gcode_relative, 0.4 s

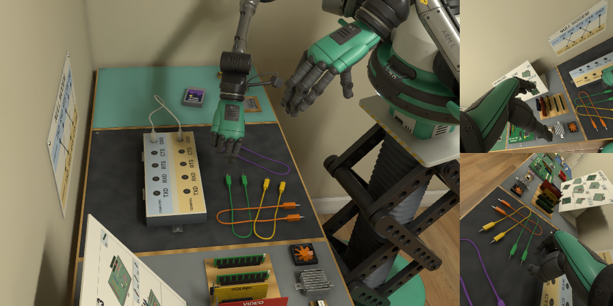R 463 -87 901, 3 -11 -99, 37 92 -9, 13, tips 15 27 124, 15 67 125, 6 43 74, -10 41 66, -21 39 59. L 429 169 1216, 0 0 -100, -100 0 0, 96, tips 15 12 123, 21 -106 124, 4 -106 125, -13 -107 122, -28 -104 102. Base. Camera 842 734 1629, -33 -71 -63, -93 37 7

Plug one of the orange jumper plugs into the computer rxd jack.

T1 G91 G1 X-23.0 Y68.2 Z-5.2 A11.4 B23.1 C6.2 S12.8
